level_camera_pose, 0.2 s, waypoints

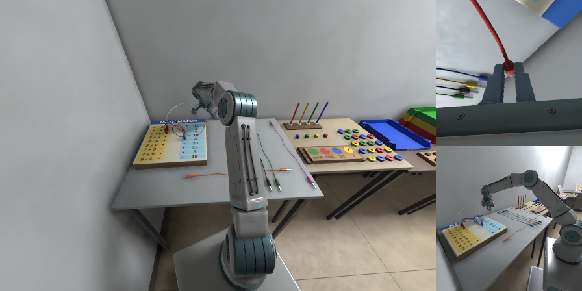R -26 484 792, 27 88 40, -67 -13 73, 13. Base. Head -23 43. Camera 587, 0 68 73, 100 0 0
R493621448527588540433487573013 B500500500 E500500

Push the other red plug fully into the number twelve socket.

R486620447491597521455477586000 E501500
